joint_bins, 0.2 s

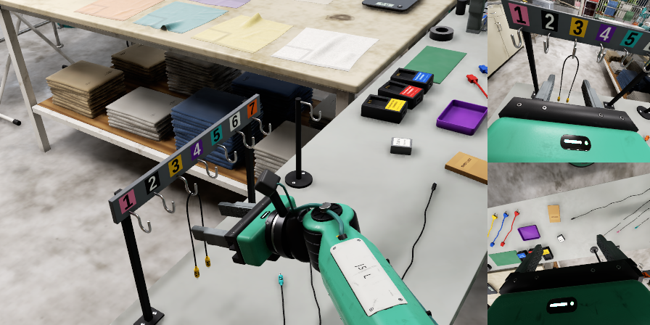R joints 126 31 -96 63 -67 115 -145, 642 -261 1178, 0 0 -100, 0 100 0, 110. L joints 109 37 -116 87 26 -44 -88, 860 240 977, 96 1 -28, 1 -100 0, 55. Torso joints 455. Camera 416 725 1529, 51 -65 -57, -81 -58 -6

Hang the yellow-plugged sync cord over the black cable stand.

128 128 128 128 128 128 128 255 122 120 129 111 127 136 127 128 128
